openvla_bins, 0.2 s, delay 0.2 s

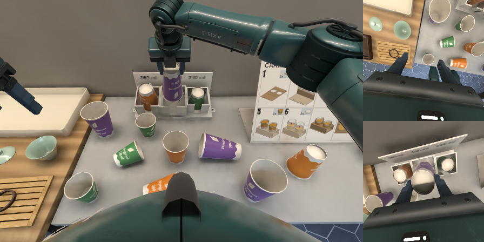R -32 -166 555, -1 29 96, 100 -1 2, 55. L -341 -27 344, 0 54 84, 100 -1 0, 76. Base. Head 0 49. Camera 553, 0 -66 -75

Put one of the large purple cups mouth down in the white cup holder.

128 128 129 129 129 128 126 128 128 128 128 128 128 176 128 128 128 128 128
